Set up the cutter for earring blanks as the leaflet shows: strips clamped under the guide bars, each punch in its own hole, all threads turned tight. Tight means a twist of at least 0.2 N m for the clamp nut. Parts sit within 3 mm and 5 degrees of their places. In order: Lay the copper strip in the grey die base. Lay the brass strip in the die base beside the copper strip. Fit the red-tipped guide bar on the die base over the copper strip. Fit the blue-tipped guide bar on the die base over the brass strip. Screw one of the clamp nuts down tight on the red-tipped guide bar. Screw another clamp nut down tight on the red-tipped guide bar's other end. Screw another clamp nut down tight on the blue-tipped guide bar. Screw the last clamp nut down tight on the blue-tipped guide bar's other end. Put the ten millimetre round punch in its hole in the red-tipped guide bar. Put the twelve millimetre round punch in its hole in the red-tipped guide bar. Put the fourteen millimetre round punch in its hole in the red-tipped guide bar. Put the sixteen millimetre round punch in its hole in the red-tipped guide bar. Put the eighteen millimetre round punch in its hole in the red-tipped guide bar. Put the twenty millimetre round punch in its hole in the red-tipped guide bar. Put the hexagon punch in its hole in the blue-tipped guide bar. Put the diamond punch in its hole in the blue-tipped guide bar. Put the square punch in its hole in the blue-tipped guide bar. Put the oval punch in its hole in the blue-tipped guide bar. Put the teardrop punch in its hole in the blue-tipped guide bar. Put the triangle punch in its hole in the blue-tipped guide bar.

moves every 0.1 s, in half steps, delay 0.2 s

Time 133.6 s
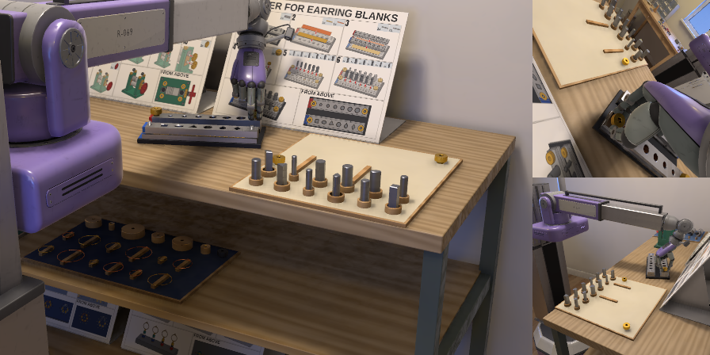C522 R492643712497599513504513401021t516527622i524563623m505564623r492529564l482531556e478587710

R500496500502380499500t500495500i500505500m500506500r500500503l500500502
R500496500501378497500t500497500i499507500m501505500l500500508
R502496499501378497500r499501509l500499508
R502496499501380497500t500501500i500501500r499501506l500501509
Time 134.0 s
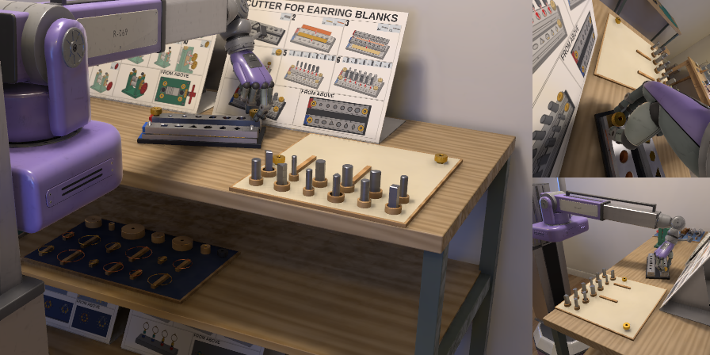C522 R491643712488599508570514430027t515525622i524567623m505567623r493529565l483531556e467587702

R499496498502380499500r499501504l500501504
R499496498502380499500r500501503l500501503
R499496498502380499500r500501503l500501502
R499498498504380499500r500501503l500501502
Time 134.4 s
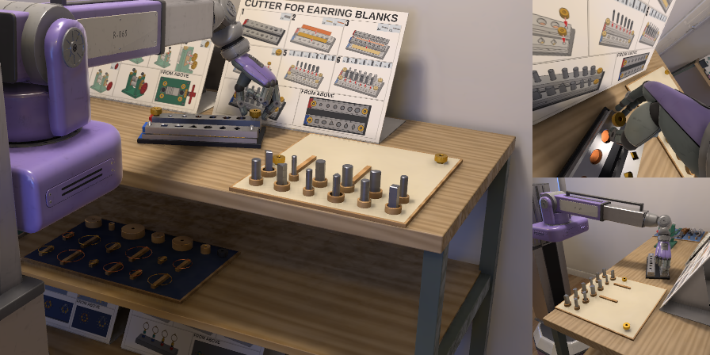C522 R491643712486599496599514505031t515524622i524571623m506570623r492530573l482531566e462586685

R499498498504380499500r500501503l500501502
R501496497502380499500l500501503
R499496498503380501500
R499498498503380501500
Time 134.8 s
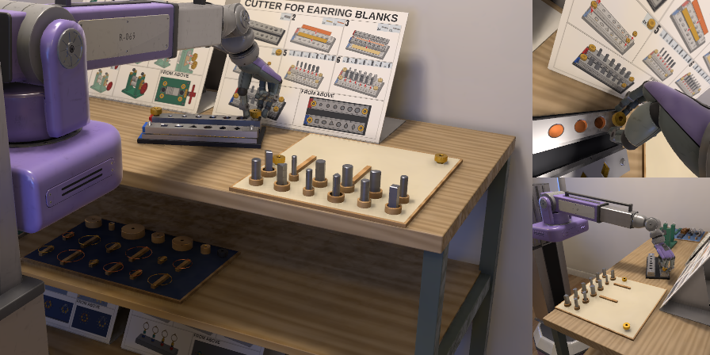C522 R491643712494599488563514576031t515524622i524570623m506570623r492531577l482532568e469586672

R499498498503380503500l500500501
R501498497506380504500
R500496496510380509500
R502496495512382515500
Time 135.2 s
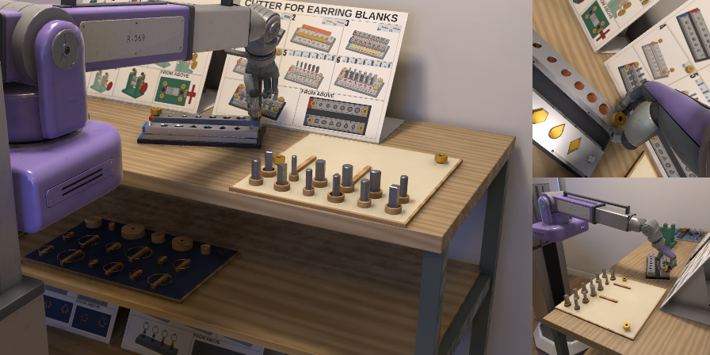C522 R491643712505599487486514598031t515524622i524570623m506571623r492531578l482532570e483586670

R505498496513386518500
R504498499510410520500
R503498497504440516500
R501498497501468508500
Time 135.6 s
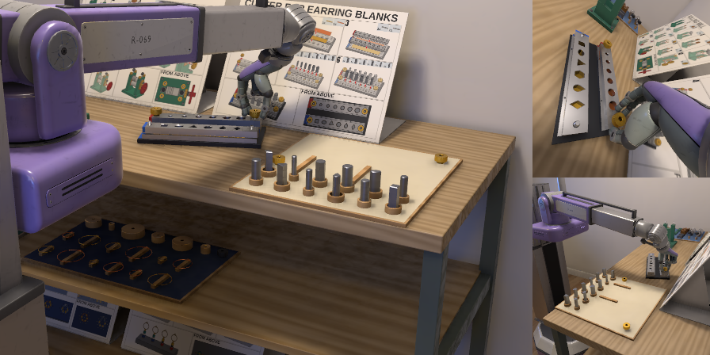C522 R491643712504600499417504556031t515524622i524570623m506571623r492531578l482532570e500588679

hold
hold
hold
Rt500504500i500498501m500495500
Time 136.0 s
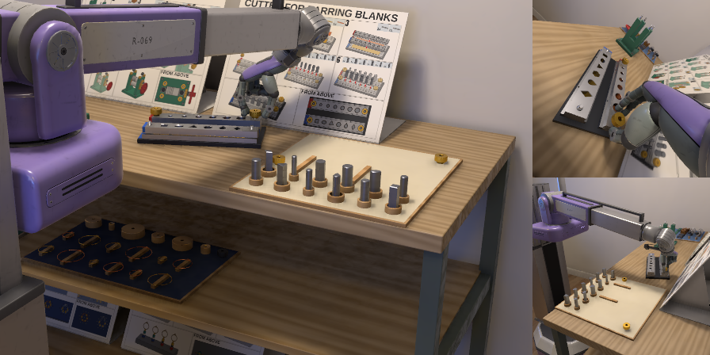C522 R492643712497600502405497531031t515524622i524570623m506571623r492531578l482532570e506590686

R501498497500502500500t500508500i500494501m500494500
R501498497500504500500t500505500m500494500
R499498498500506500500t500502500i500493499m500494500
R499498498500518500500t501506498i499495499m500496498r500500499
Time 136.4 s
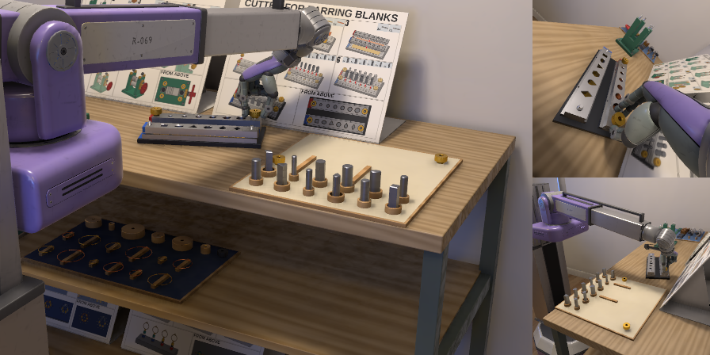C522 R492643712497600501405497532022t515529622i524567623m506566623r492531578l482532570e506590686

R499498496500536500500t502518493i498490498m500491496r500499496l501499497
R500498496500568500500t503529487i498486496m500487493
R499496496500598500500t504529487i498484496m500486494r500499496l502499496
R499496496501616497500t504529487i497484495m499485493r500499496l502500496
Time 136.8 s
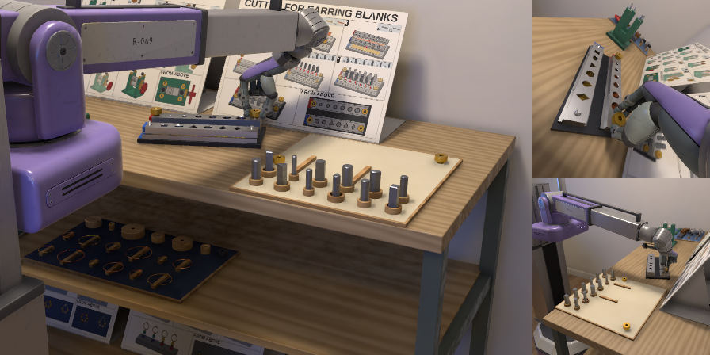C522 R492643712497600501413497548018t514530622i524564623m506564623r492531576l482532569e505590682

R499496496501622497500t505529487r500499496l502500496
R499496498501622497500r500499496l501499496
R499496498501620497500r500499496l501499496
R499496498501614497500r500499496l500499496
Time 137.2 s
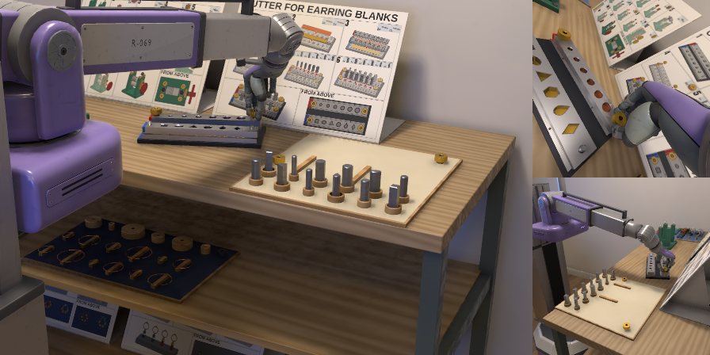C522 R491643712499600502474498597017t514531622i523563623m505564623r492530572l484531563e492590666

R499496498503608497500r500499496
R499496498500604496500t505528487i498483495r500499496l500500498
R499496498500606496500
R500496500499610496500r500500497l500501499
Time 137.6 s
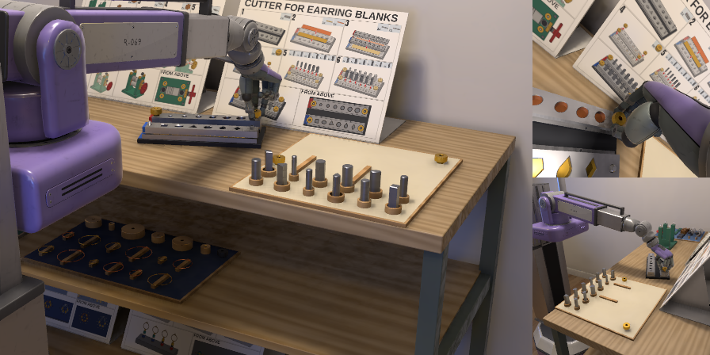C522 R491643712501600502549498587017t515531622i523564623m505563623r492528568l483530559e471589662

R500496500499616496500
R502496499499618496500
R502496499499622496500r499501498l501500500
R502496499499622496500
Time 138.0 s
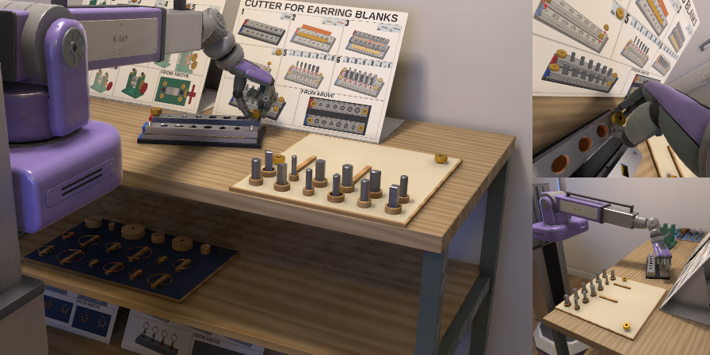C522 R491643712502600500596498528017t515531622i524564623m505563623r492528565l483531557e457590674

R502496499497622499500
R501496497497620499500
R503496497497622499500
R503496497497608499500
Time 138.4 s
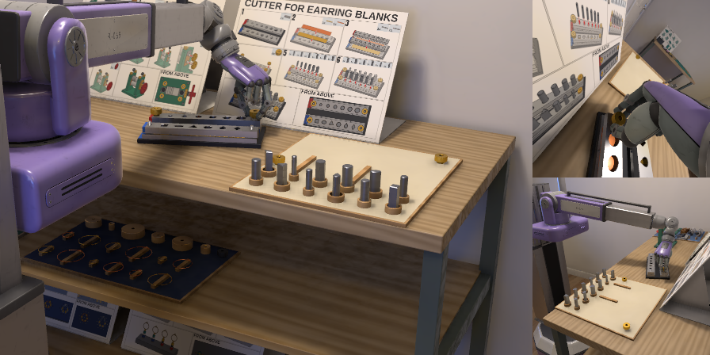C522 R491643712502600499585497447017t515531622i524564623m505563622r492529565l483531557e456590698

R503496497498582501500
R503496497498550501500
R501496497498522501500
hold
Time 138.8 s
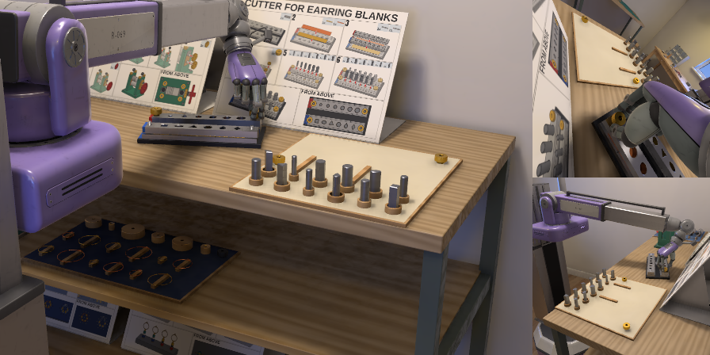C522 R491643712502600497534497406017t515531622i524563623m505563622r492529565l483531557e468591714

R500496496
hold
Rt503523491i498487497m500489496r500500498
Rt501509497i499495499m500496498r500500499l500500501
R501496497500498500500t500499500i500501500m500501500r500500501l500500501
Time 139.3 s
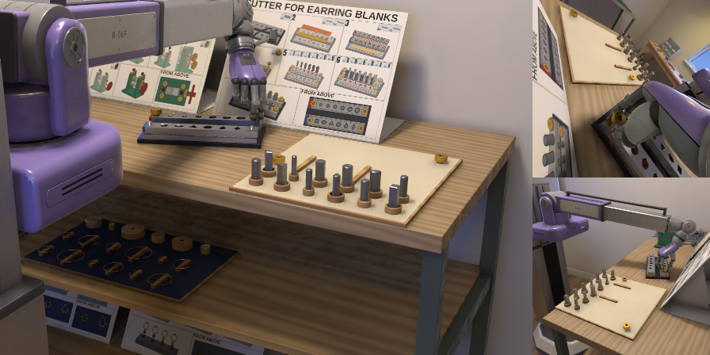C522 R491643712501600496529496404017t515531622i524563623m505563622r492529565l483531557e471591716

R501496497500484500500r500500501l501500500
R501496497501466502500i500501500m500501500r500500499l501500500
R499498496501432502500t500500499i500501500m500501500r500500499
R499498498500402500500t500499500i500503500m500503500
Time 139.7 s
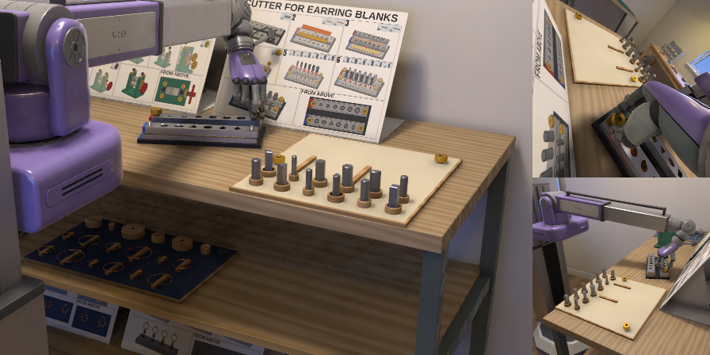C522 R491643712501600496536496407021t515528622i524565623m505564623r492529566l483531557e470591715

R499498496500384500500t500495500i500505500m500506500r500500503l500500502
R500498496502380499500m501505500r500500505l500500505
R499498496502378499500t500498500m501502500r499502509l499501510
R499496496502378499500m501500500l499501506
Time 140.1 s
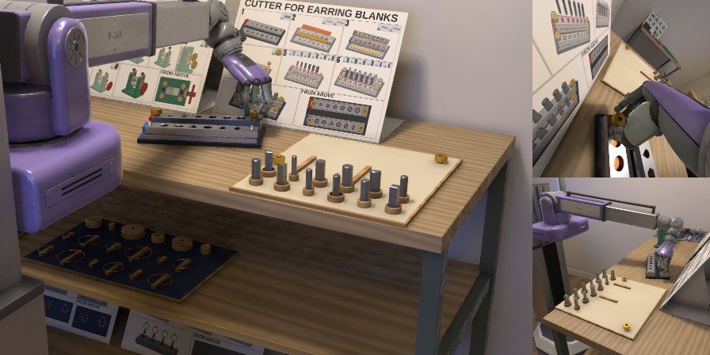C522 R491643712502600497586497449028t515525622i524569623m505569623r492529567l483530558e459590703

R499496496502380499500i499500500r499502505
R500496496504380500500r500501503l500501502
R501496497504384500500r500501503l500501506
R503496497504390500500
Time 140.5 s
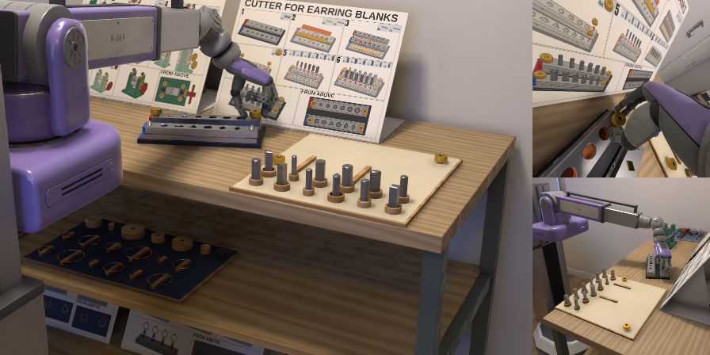C522 R491643712502600499595498531030t515524622i524570623m506570623r491531575l482531565e456590680

R503498497504396500500
R503498497503396501500
R503496497503392501500
R504496499503388503500
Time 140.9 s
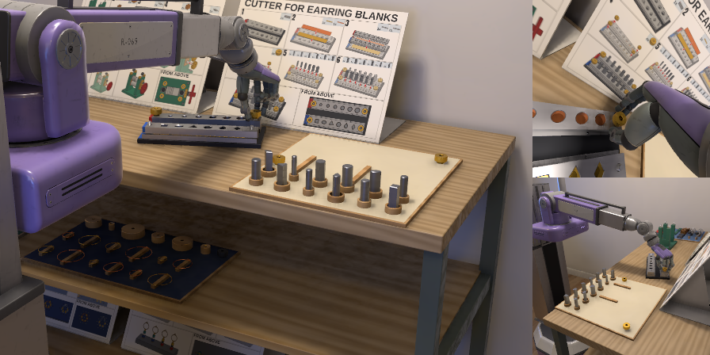C522 R491644712502600501547498588030t515524622i523570623m506570623r491532578l482532570e467590664

R504496499504384505500
R503496501501378504500
R503496501501378504500
R502496499500380504500
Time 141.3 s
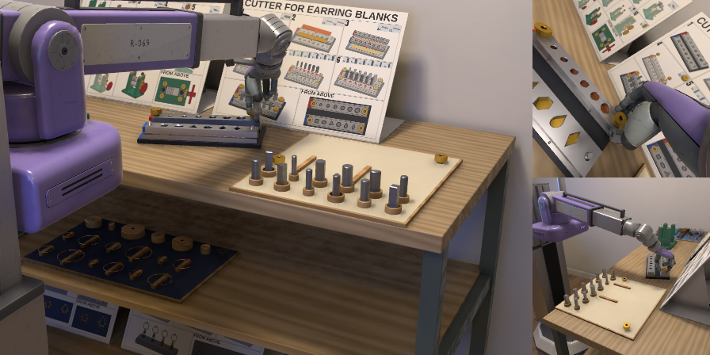C522 R491643712500600502471498596030t515524622i523570623m506570623r491532578l482532570e486590663

R502496499500390504500
R502496499500416504500
R500496500499448503500
R499496498499476503500
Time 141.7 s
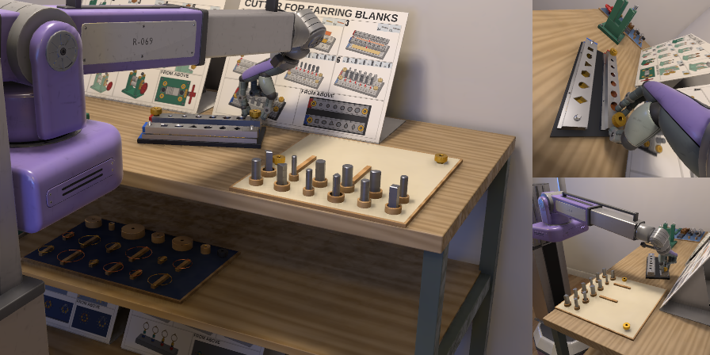C522 R492643712498600502411498546030t515524622i523570623m506570623r491532578l482532570e503590679

hold
hold
hold
R500498500t500503500i500496500m500497500
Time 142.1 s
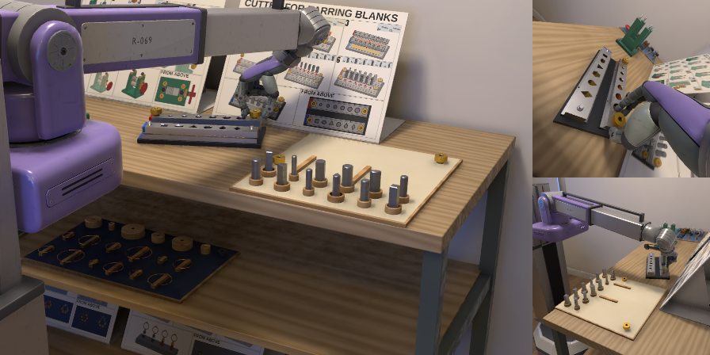C522 R491643712497600501405497532030t515524622i523570623m506570623r491532578l482532570e506590686

Rt500506500i500494500m500494500
R499498498500502500500t500509500i500494500m500495500
R501498497500506500500t500504500i500494499m500495500
R499498498500518500500t500499500i500498500m500495500
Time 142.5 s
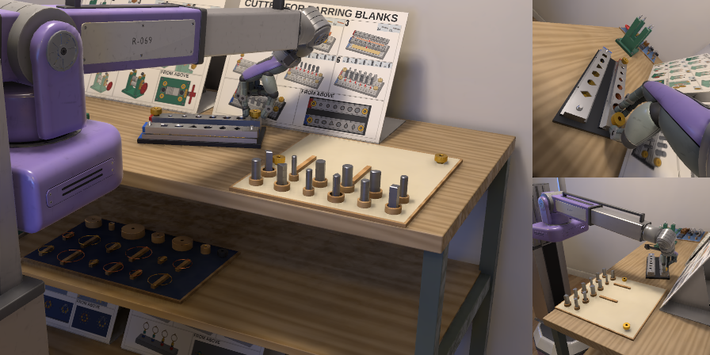C522 R492643712496600501405496532023t515528622i523566623m506566623r491532578l482532570e506591686

R499498498500536500500t501511496i499493499m500495498r500499498l501500499
R499498498500568500500t503523491i498488497m499490495r500499496l501499497
R500498496502600499500t504531486i498484495m499487493l502499496
R499498496501616497500r500499496l502499496
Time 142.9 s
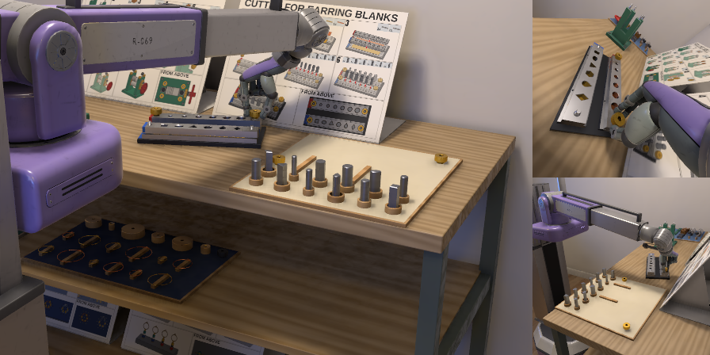C522 R491643712497600501413497548019t515529622i524564623m506563623r491531578l482532569e505591683

R499496496501620497500i497484495r500499496l502500496
R499496496501622497500t506529487m500487494r500499496l501499496
R499498496501622497500r500499496l501499496
R497498499501612497500i498483495r500499496l500499496
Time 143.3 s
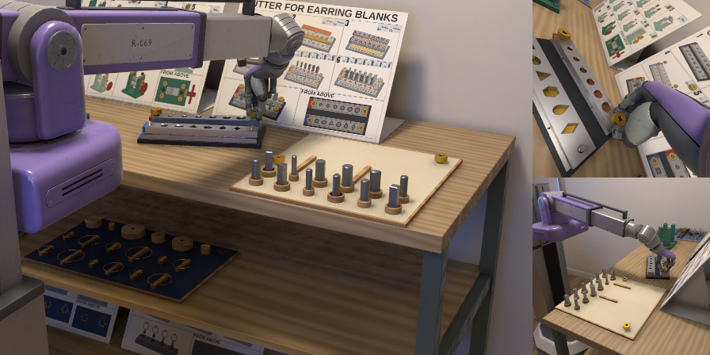C522 R492643712499600502473498596017t514531621i524563623m506563622r492530573l484531564e492590666

R497496499503606497500r500499496
R497496499503602497500i497483495r500499496
R497498499501604497500r500499496l500501499
R498498501499606498500
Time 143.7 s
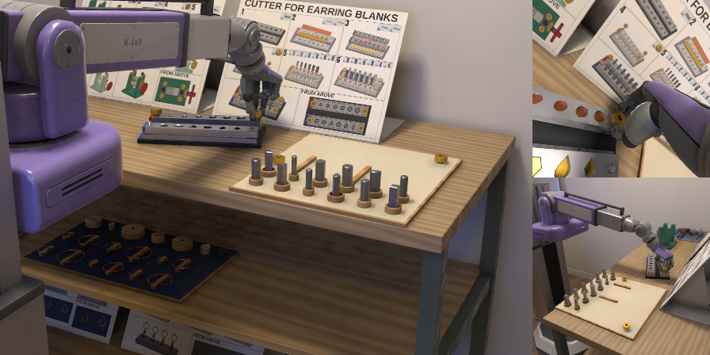C522 R492643712500600502549498587017t514531621i525563623m507563622r492529569l483530559e472590662

R498498501499614496500t506528487r500500496l501501499
R499496503499620496500
R501496502499620496500
R501498502497620499500
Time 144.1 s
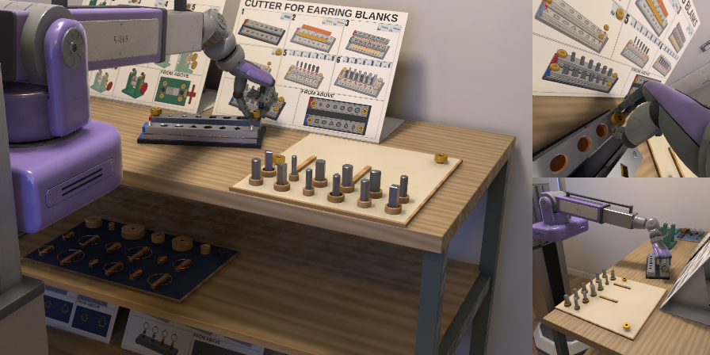C522 R491644712502600501596497529017t514531621i524564623m507563622r492528566l483531557e458590673

R503498501497622499500
R503496501497622499500
R503496501498620501500
R502496499498608501500
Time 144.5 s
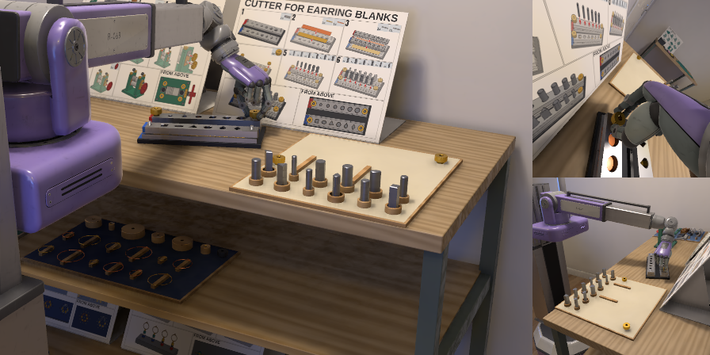C522 R491644712503600499586497448017t514531621i524563623m507563622r492528565l484531557e456591697

R502496499496584501500t507529487r500501498
R502496499496552501500
R502496499498526501500
hold
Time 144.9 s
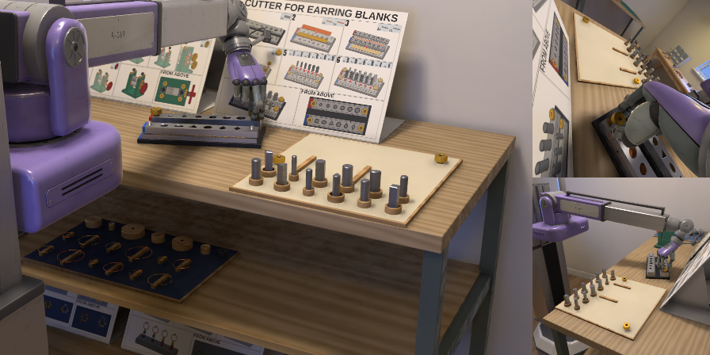C522 R491644712502600497535496406017t515531622i524563623m507563622r492529565l484531557e468591714

hold
Rt505525490i498485496m499488495
R502496499501496502500t502511497i499494499m500495499r500500499
R504496499501482502500t500499500i499500500m500501500r500499500l500500501
R504496499500462500500i499500500r499500500l499500500
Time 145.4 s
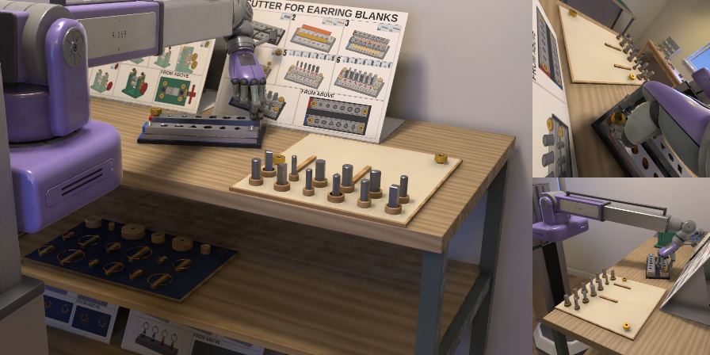C522 R491644712502600496528496404017t515531622i524564623m506563622r492529565l484531557e471591716

R501498497500428500500i500501500r500500499l500500499
R499498498500400500500t501500500m500500499l501500500
R499498496500382500500t500498500i500503500m500501500l501500500
R499496496500378500500t500494500i500505500m500505500r500500503l500500502
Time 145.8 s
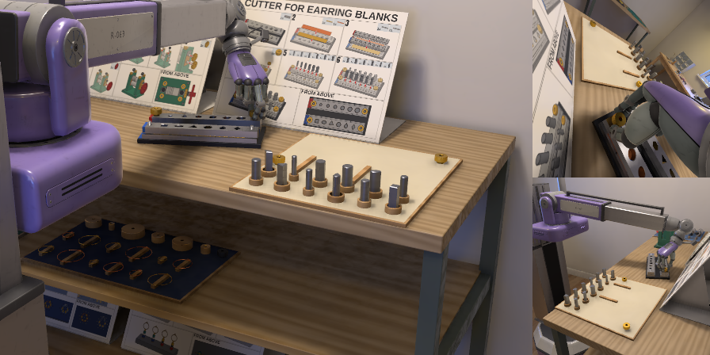C522 R492644712502600497552497415021t515529622i524565623m506566623r492529565l483531556e465591712

R499496496502380499500t499495500i500504500m500506500r500500505l499500509
R499498496502378499500t499496500m500504500r499502509l499500507
R499498496502378499500t499499500m500500501l499501509
R499496496502380499500t500501500m500499500r499502506
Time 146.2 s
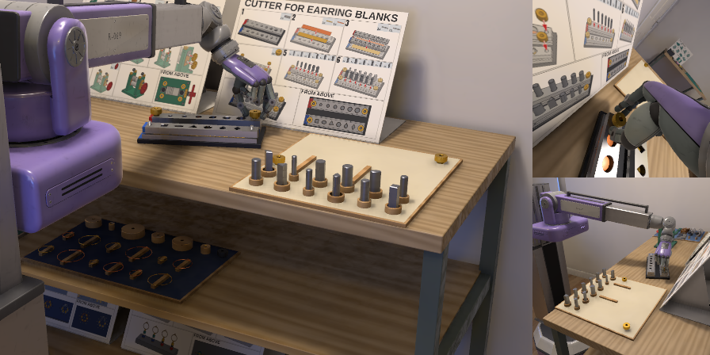C522 R492644712502600498598498481030t516524622i524569624m506570623r493529568l483531559e455590691

R500496494504386499500t500502500m500499500r499501504l500502506
R502498495504390500500l500501502
R502498495503396501500r500500501l500501502
R505496496503398501500l500500502
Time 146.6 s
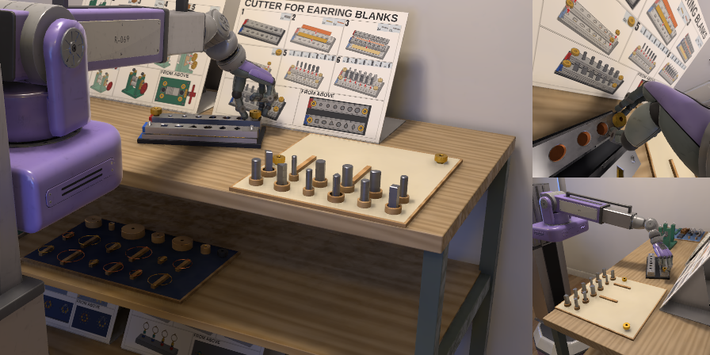C522 R491644712503600500580498559031t515524622i524570623m506570623r491531576l482532568e460590670

R503496497503396501500
R504496499503388503500
R504498499501382504500
R504496499501376504500
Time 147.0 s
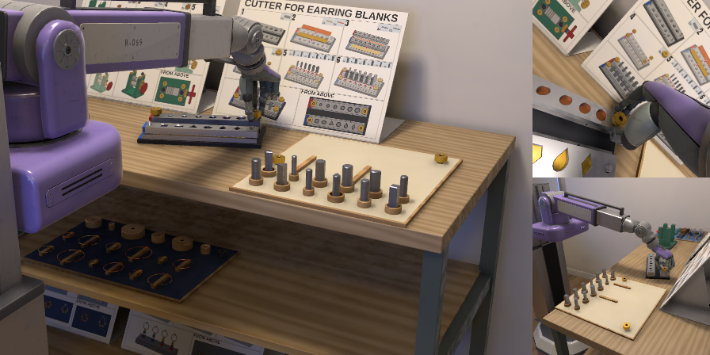C522 R491644712502600502521498598030t515525622i524570623m506570623r491531578l482532570e475590662

R502496499501376504500
R502496499500378504500
R502496499500390504500
R502496499500418504500
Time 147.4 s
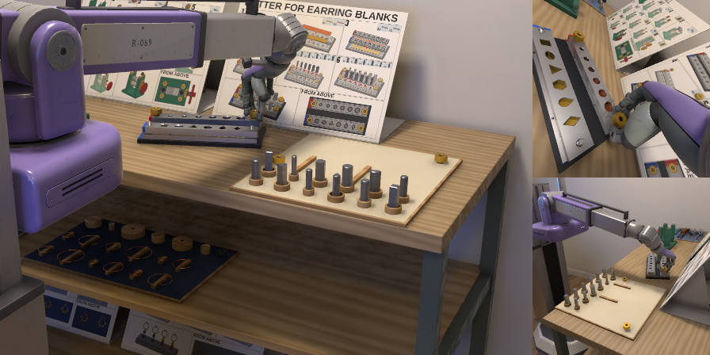C522 R491644712500600502442498581030t515525622i524570623m506570623r491531578l481532570e496590670

R502496499499448503500
R499496498499474503500
hold
hold
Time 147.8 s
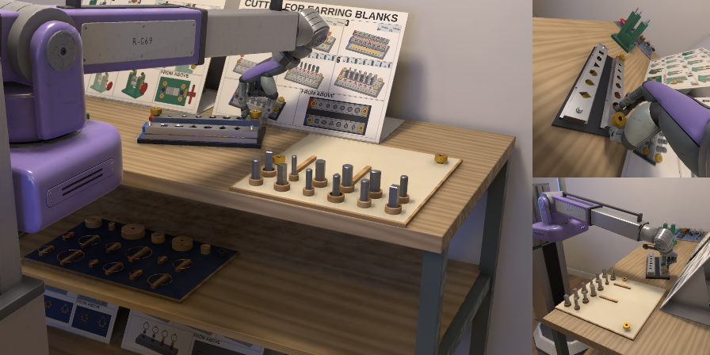C522 R492644712497600502406497535030t515525622i524570623m506570623r491531578l481532570e506591684

hold
Rt500502500i500494500m500497500
R501498497500502500500t500506500i500492499m500494500
Rt500509500i500492499m500495500
R499498498500504500500t500504500i500495499m500495500
